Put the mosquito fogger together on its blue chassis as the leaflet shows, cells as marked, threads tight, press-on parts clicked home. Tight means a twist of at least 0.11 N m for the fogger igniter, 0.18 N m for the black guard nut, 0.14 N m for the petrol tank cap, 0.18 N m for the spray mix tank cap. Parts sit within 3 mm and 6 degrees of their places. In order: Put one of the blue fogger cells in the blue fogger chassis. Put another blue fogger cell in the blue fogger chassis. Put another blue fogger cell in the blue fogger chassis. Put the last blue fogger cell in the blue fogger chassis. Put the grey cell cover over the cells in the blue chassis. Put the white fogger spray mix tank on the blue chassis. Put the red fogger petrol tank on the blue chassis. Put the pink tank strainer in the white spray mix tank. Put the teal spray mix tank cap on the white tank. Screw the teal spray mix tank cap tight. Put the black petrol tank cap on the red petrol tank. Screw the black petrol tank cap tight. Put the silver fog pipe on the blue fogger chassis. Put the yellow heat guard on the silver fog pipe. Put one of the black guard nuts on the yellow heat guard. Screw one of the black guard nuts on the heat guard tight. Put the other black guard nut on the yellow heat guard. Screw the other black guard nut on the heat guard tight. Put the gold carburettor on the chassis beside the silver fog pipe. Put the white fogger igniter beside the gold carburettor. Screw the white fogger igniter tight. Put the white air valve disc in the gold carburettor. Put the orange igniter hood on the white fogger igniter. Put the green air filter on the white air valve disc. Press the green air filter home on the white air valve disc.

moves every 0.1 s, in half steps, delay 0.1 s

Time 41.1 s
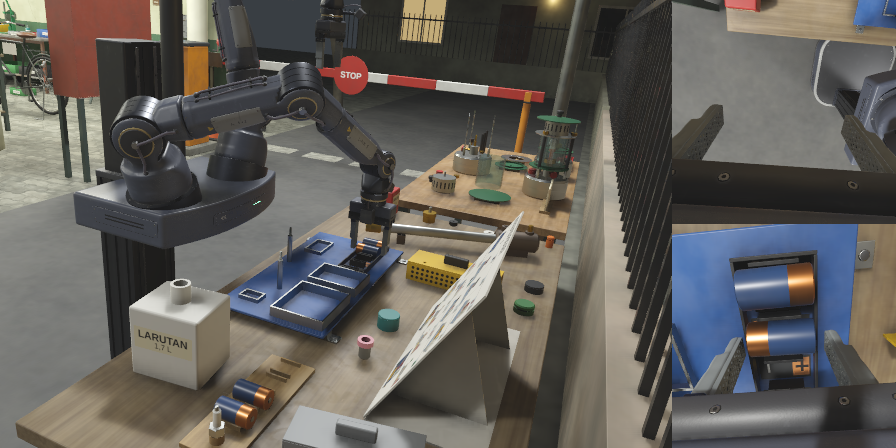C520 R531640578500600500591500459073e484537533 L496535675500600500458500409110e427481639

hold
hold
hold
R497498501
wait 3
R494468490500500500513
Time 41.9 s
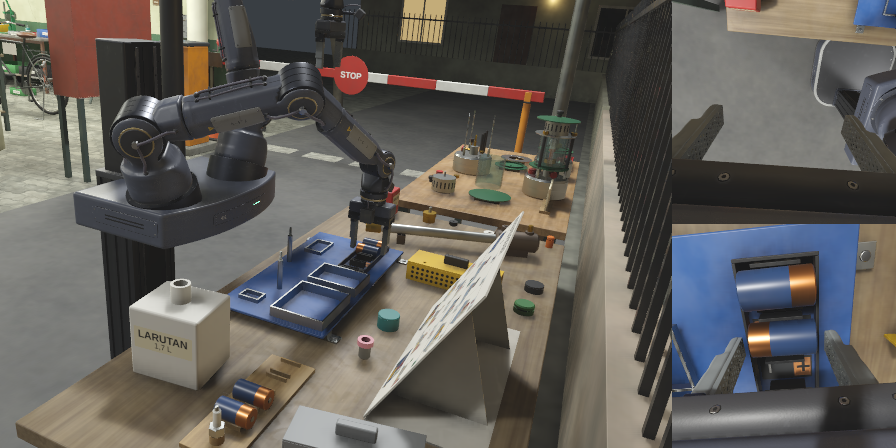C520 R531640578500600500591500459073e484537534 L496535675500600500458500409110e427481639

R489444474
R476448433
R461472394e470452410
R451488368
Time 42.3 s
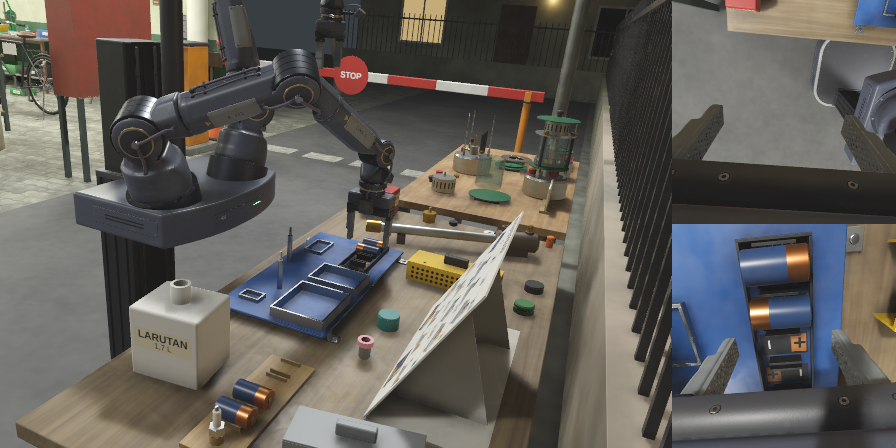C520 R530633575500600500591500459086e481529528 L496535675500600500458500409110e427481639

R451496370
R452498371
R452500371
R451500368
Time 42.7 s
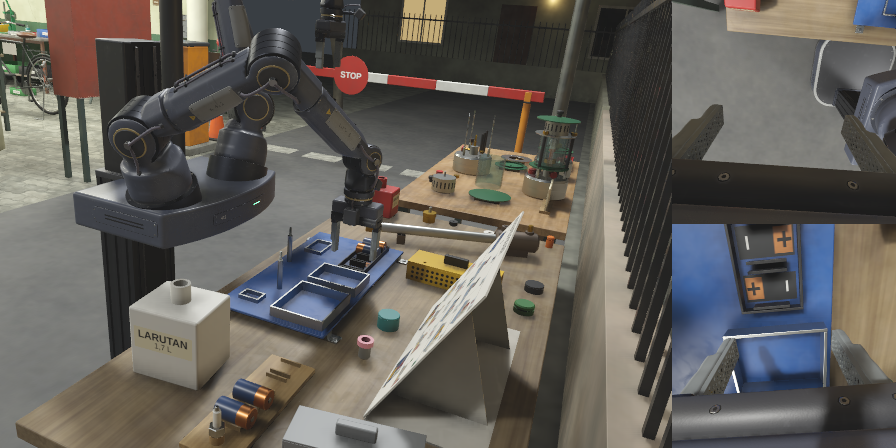C520 R520631548500600500591500459086e472521507 L496535675500600500458500409110e427481639

R451498370
R451498370e437488422
R451498370e435492425
R450500368e432494431
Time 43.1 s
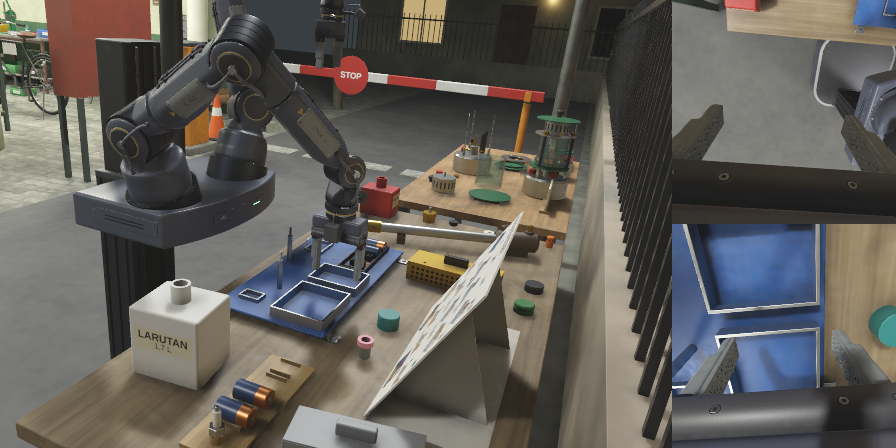C520 R510631520500600500591500459086e460517490 L496535675500600500458500409110e427481639

R451500368e433496438
R453500369e432500444
R453498369e432504449
R451498368
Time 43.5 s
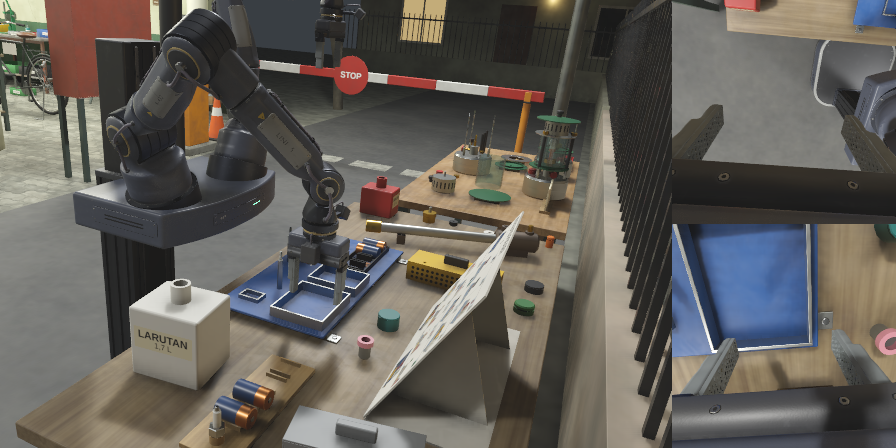C520 R498631489500600500591500459086e445516477 L496535675500600500458500409110e427481639

R451498370
R451498370
R452498371
R453498374
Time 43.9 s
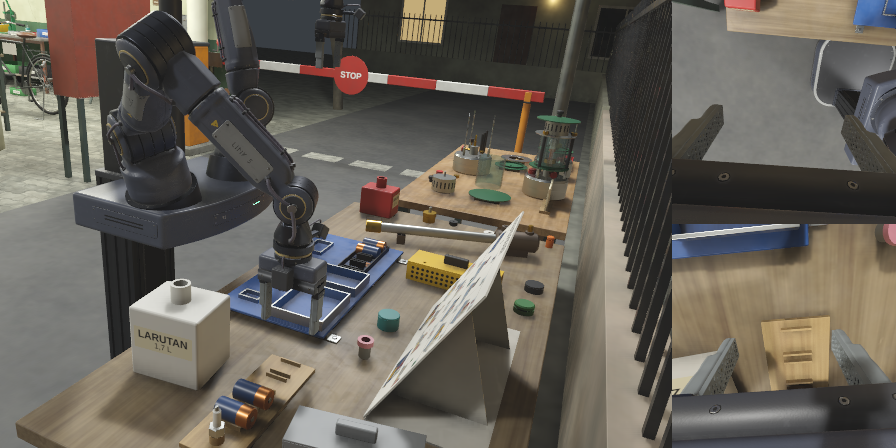C520 R488631461500600500591501458086e432518468 L496535675500600500458500409110e427481639

R455500379
R461500398
R473498427
R487498464
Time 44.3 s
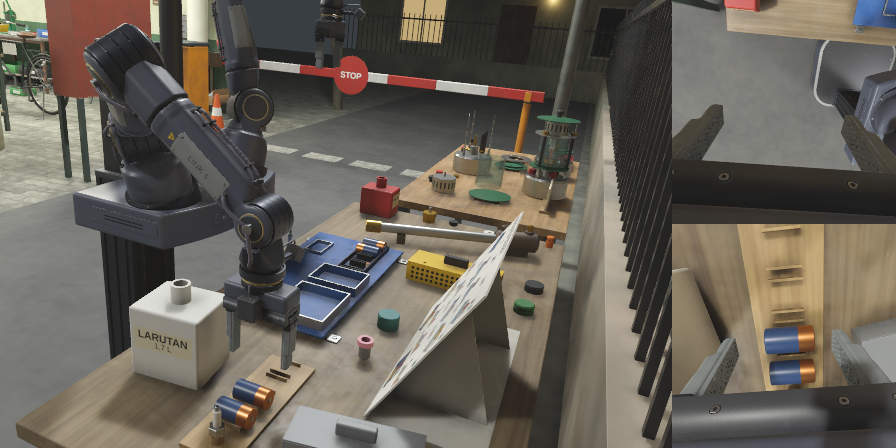C520 R479631436500600500591501458086e423523461 L496535675500600500458500409110e427481639

R496498491498502499500
hold
hold
R499498502
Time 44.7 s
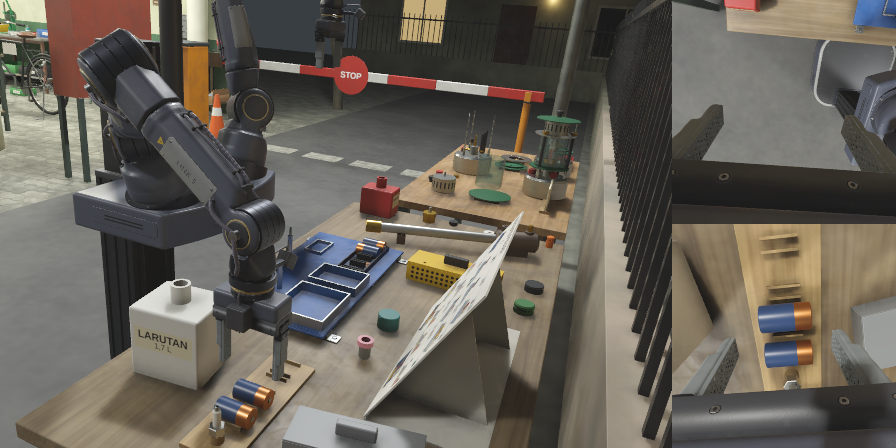C520 R477631431500600500591500458086e422525460 L496535675500600500458500409110e427481639

hold
hold
R501498503
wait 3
R502530505500502500500
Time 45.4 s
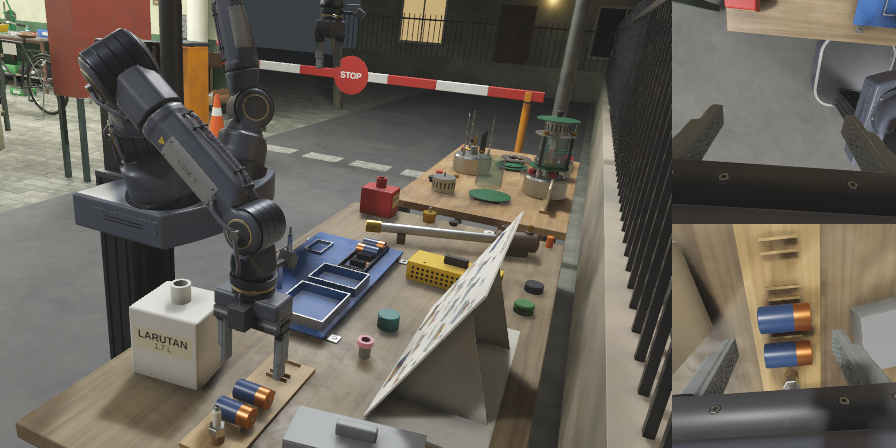C520 R477631431500600500591500458086e422525461 L496535675500600500458500409110e427481639

R503560506500504500500
R502564505
R499544502500502500491
R499522502
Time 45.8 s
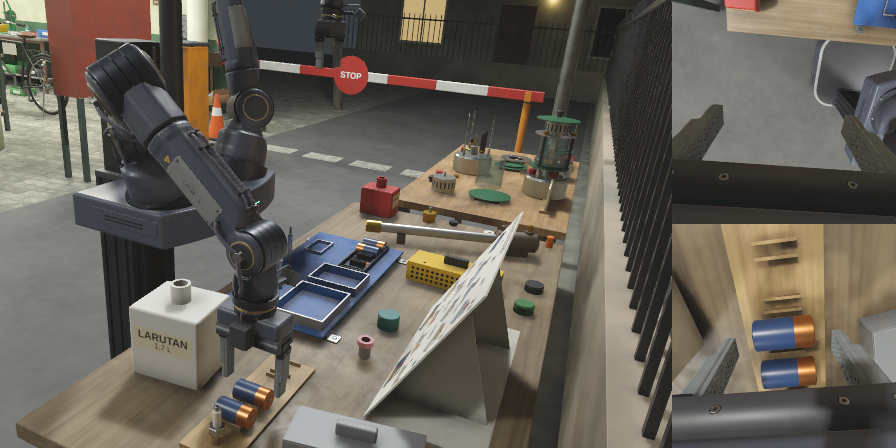C520 R478640432500600500590500456086e425530459 L496535675500600500458500409110e427481639

hold
hold
R499498502500500500491
hold
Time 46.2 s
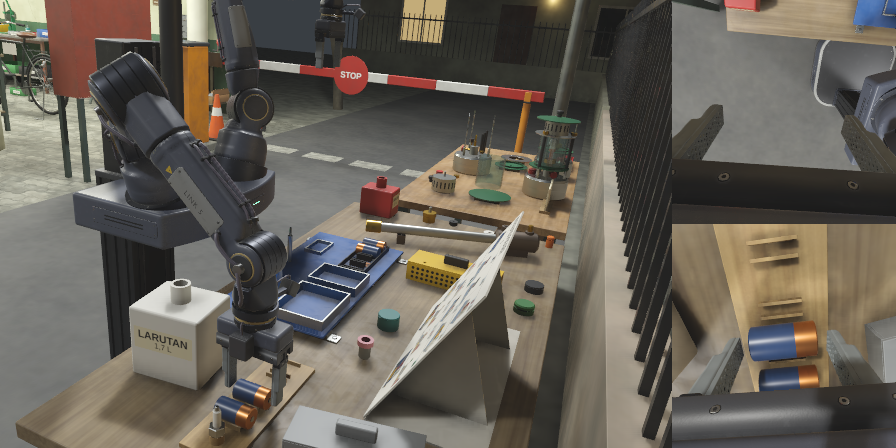C520 R478644432500600500590500456077e426532458 L496535675500600500458500409110e427481639

R499498502500500500491
hold
R497498501500500500491
hold
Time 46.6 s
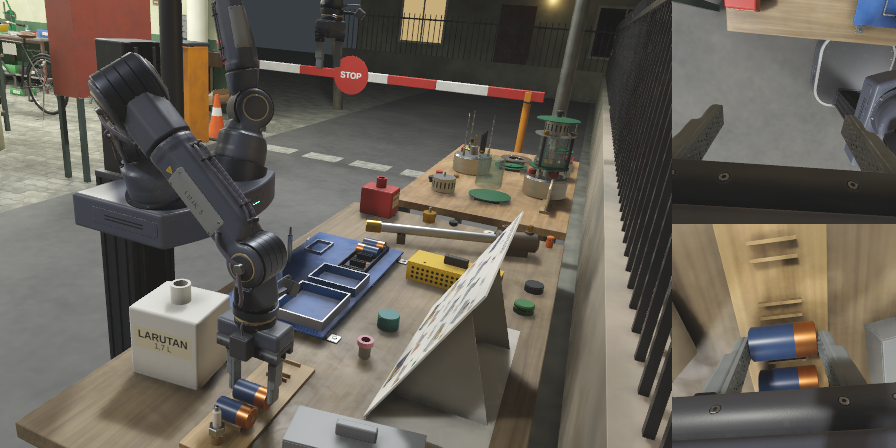C520 R478644432500600500590501456061e426532458 L496535675500600500458500409110e427481639

hold
R499498502
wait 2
R502466510e487480504
R507436526
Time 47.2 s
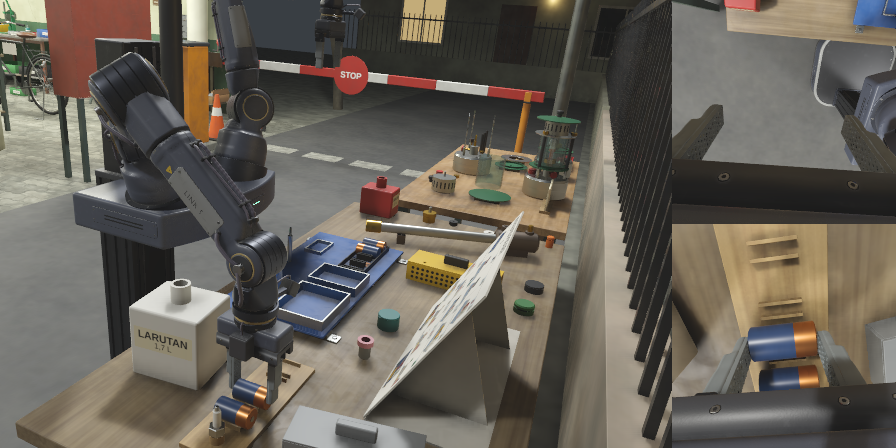C520 R478643432499600500590501456060e426532458 L496535675500600500458500409110e427481639

R523434568
R538454613500498500500
R544472631
R547482635
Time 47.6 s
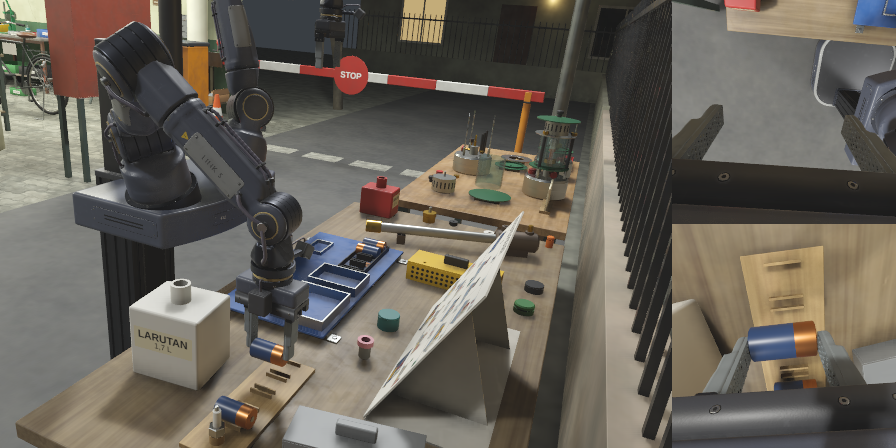C520 R484632449500600500590500456060e427522463 L496535675500600500458500409110e427481639

R545490634
R545490634
R545490639
R547490640
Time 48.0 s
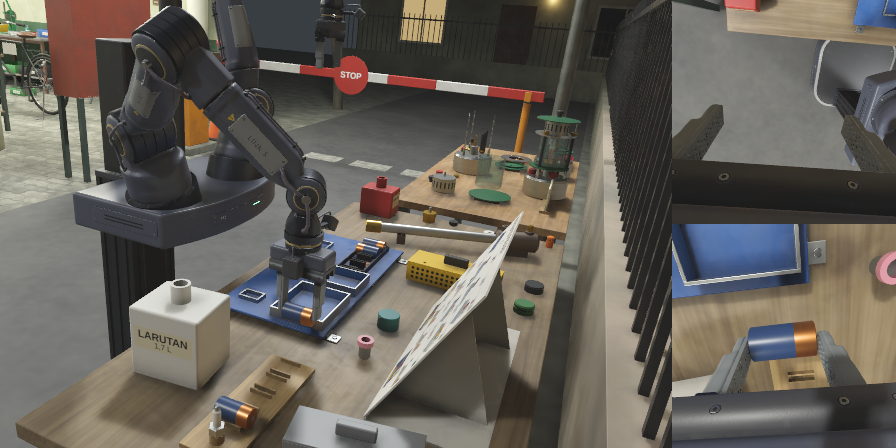C520 R494630477500600500590500456060e438516472 L496535675500600500458500409110e427481639

R547492640e563498549
R545492634500498500500
R547490635
R546490632
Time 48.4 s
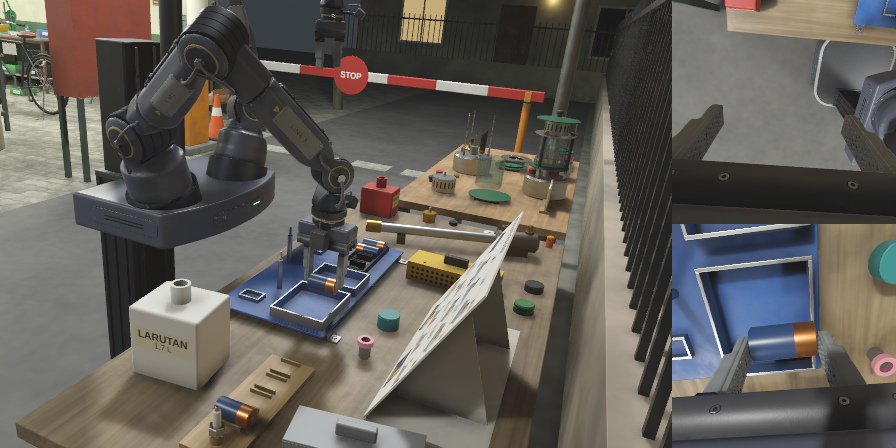C520 R504628507499600499590500457060e452514483 L496535675500600500458500409110e427481639

R546492637503500499500
R544492636
R545490634
R545492634
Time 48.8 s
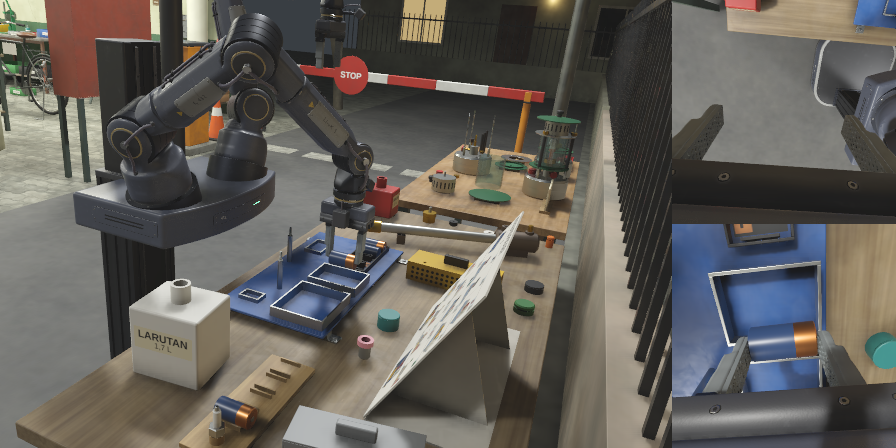C520 R515627535499600500590501457060e465516499 L496535675500600500458500409110e427481639

R546496637500498500500
R542504623
R532518598
R519528562e527540543
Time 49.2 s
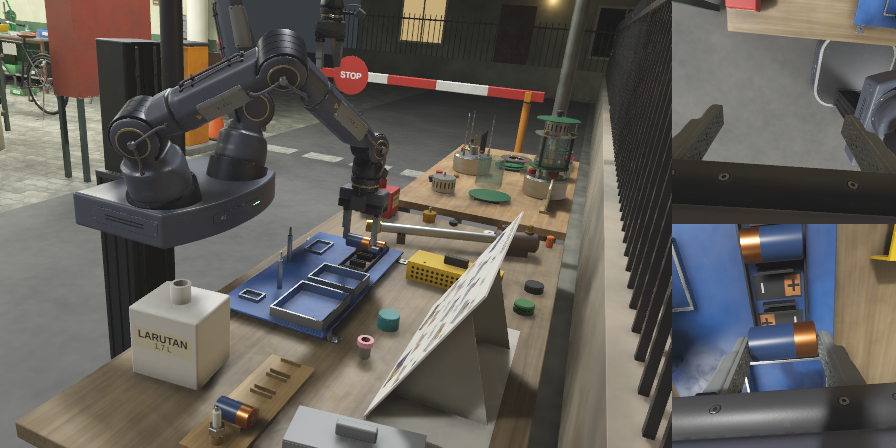C520 R525627563499600500591501458060e476522518 L496535675500600500458500409110e427481639

R507520526
hold
hold
hold
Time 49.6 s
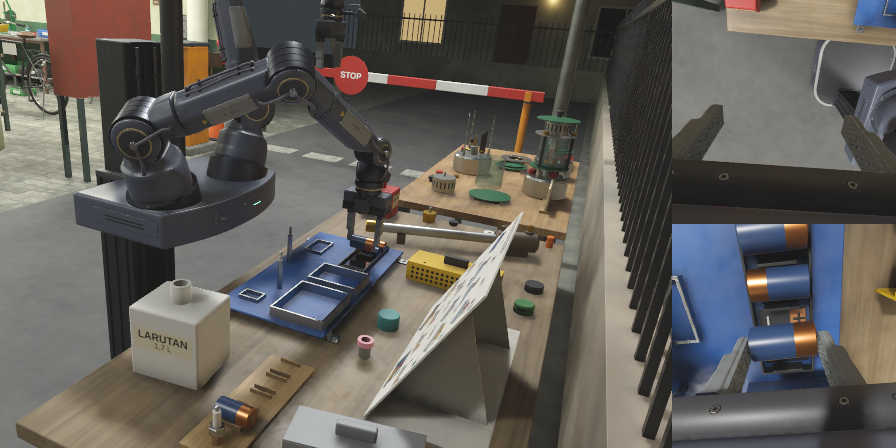C520 R526631568499600500591501458060e480527524 L496535675500600500458500409110e427481639

hold
hold
hold
R497498496
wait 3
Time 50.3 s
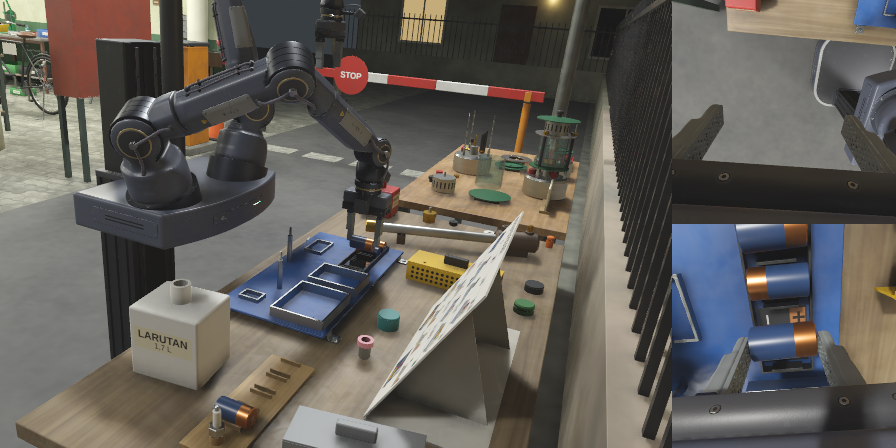C520 R526631568499600500591501458060e480527524 L496535675500600500458500409110e427481639

R496520498
R497542496
R497544496
R498532499501500498500
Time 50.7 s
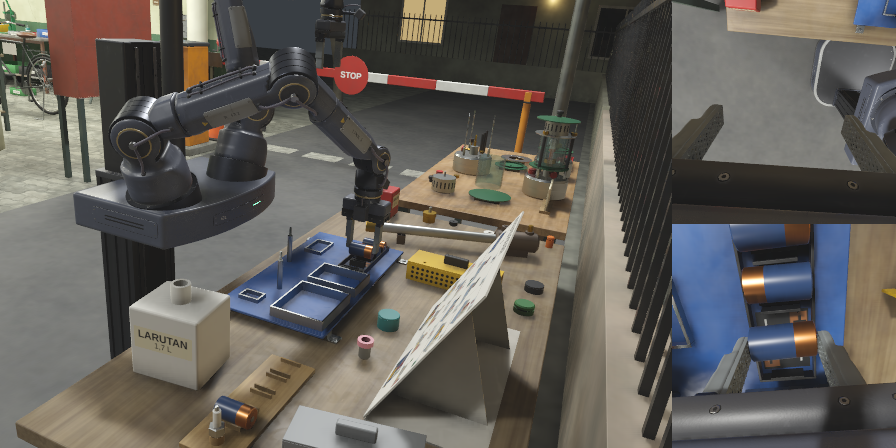C520 R526635568499600500591501458060e481530524 L496535675500600500458500409110e427481639

R498516499
hold
hold
R497502494497500501513
hold
